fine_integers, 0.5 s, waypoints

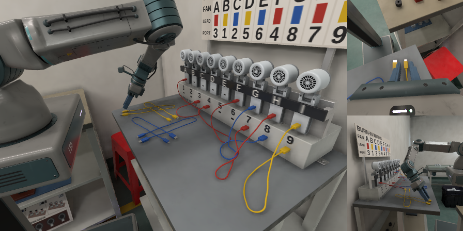R 323 346 839, -56 9 -82, 14 99 0, 22. Camera 310 -468 1173, 26 85 -46, 94 -32 -7
32272,34576,83900,-1830,-25333,-620,2206

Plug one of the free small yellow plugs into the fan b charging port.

32283,34623,81711,-1943,-25333,-668,2206
